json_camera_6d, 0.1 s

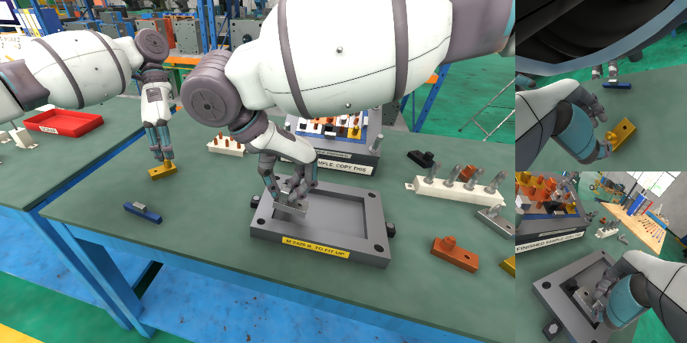R 57 40 493, 0 79 61, 100 -5 6, 10, tips 23 41 153, 34 70 154, 9 72 156. L -257 -62 650, 1 79 61, -35 -57 75, 35, tips 22 -31 153, 34 -86 154, 9 -86 154. Base. Camera 424, 0 -79 -61
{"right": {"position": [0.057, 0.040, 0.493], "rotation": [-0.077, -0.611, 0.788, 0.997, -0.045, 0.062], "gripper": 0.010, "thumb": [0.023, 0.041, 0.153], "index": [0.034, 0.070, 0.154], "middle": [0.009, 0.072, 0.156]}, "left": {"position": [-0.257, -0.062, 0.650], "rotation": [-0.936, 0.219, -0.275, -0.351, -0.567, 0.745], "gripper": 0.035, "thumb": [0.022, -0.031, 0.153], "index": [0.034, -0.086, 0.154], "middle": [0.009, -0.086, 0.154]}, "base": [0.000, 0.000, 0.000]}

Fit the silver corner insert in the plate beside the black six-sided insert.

{"right": {"position": [0.057, 0.042, 0.492], "rotation": [-0.095, -0.623, 0.777, 0.995, -0.071, 0.064], "gripper": 0.000, "thumb": [0.020, 0.066, 0.144], "index": [0.032, 0.061, 0.151], "middle": [0.007, 0.052, 0.145]}, "left": {"position": [-0.257, -0.062, 0.650], "rotation": [-0.936, 0.219, -0.275, -0.351, -0.567, 0.745], "gripper": 0.035, "thumb": [0.022, -0.030, 0.153], "index": [0.034, -0.086, 0.154], "middle": [0.009, -0.086, 0.154]}, "base": [0.000, 0.000, 0.000]}
